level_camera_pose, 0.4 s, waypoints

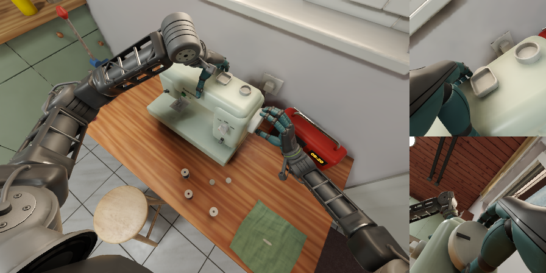R 180 466 295, -80 -1 61, 5 -100 5, 79, tips 14 -1 125, 21 93 125, 4 93 126, -12 87 122. L 25 416 418, 0 100 -1, -61 -1 -79, 96, tips 17 29 113, 21 -123 113, 4 -119 118, -12 -120 114. Camera 687, 0 89 46, 100 0 0
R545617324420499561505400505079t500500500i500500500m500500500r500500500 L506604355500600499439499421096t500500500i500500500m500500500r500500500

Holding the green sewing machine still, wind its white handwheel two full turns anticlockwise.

R546617324421499561507401508084t500497500i500503500m500503500r500503500 L506606355500600500439500421096t499499501i500504503m500503501r500502501
